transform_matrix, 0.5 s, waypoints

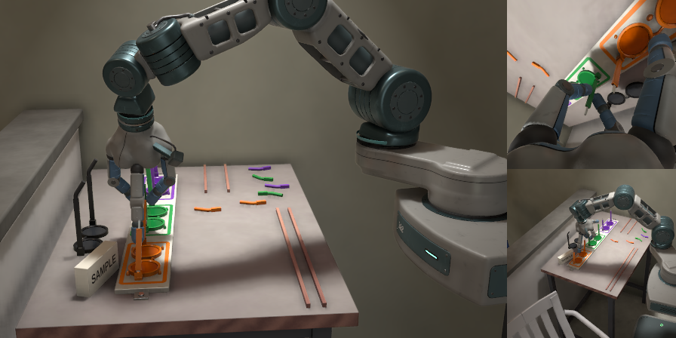R 593 -199 81, -6 -33 -94, 98 -18 1, 6, tips 0 -12 157, 115 0 145, 0 13 157, -119 0 143. Base. Camera 657 936 494, -22 -93 -31, -97 23 0
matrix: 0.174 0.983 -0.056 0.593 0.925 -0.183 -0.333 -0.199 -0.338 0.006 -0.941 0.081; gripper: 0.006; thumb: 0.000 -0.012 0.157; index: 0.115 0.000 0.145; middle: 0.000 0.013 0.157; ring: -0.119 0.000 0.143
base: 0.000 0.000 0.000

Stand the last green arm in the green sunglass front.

matrix: 0.164 0.985 -0.050 0.593 0.925 -0.171 -0.338 -0.199 -0.341 0.009 -0.940 0.074; gripper: 0.000; thumb: 0.000 -0.010 0.156; index: 0.116 0.000 0.145; middle: 0.000 0.010 0.156; ring: -0.120 0.000 0.143
